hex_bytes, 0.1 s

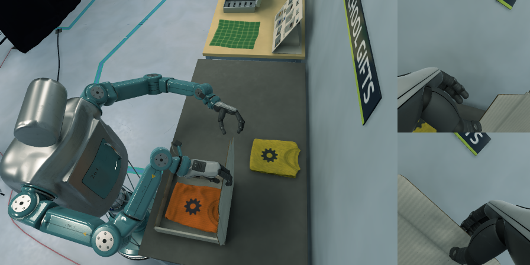R -32 815 365, 41 91 -9, 88 -42 -20, 25, tips 15 27 124, 21 67 126, 4 67 126. L 16 919 634, 3 38 -92, -100 0 -4, 45, tips 16 -17 125, 21 -77 126, 4 -77 125. Base. Camera 1230, -11 82 57, 99 13 0

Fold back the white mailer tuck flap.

800800800800800800CEE7FF8247FF8007D78008007D780280080080080080080087B800800800800800800800800800800800800
